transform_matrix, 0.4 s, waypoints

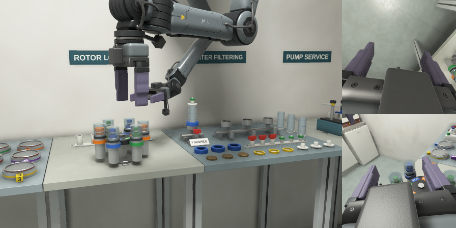R 266 -119 239, 90 42 -9, 43 -90 0, 87. L 505 294 301, 0 0 -100, 0 -100 0, 94. Base. Camera 813 961 394, -52 -83 -18, -85 53 0
right matrix: 0.081 0.426 0.901 0.266 0.040 -0.905 0.424 -0.119 0.996 0.001 -0.090 0.239; gripper: 0.087
left matrix: 1.000 0.001 0.000 0.505 0.001 -1.000 -0.001 0.294 0.000 0.001 -1.000 0.301; gripper: 0.094
base: 0.000 0.000 0.000

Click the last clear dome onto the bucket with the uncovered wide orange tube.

right matrix: 0.076 0.425 0.902 0.266 0.037 -0.905 0.423 -0.118 0.996 0.001 -0.084 0.256; gripper: 0.094
left matrix: 1.000 0.001 0.000 0.505 0.001 -1.000 0.000 0.294 0.000 0.000 -1.000 0.301
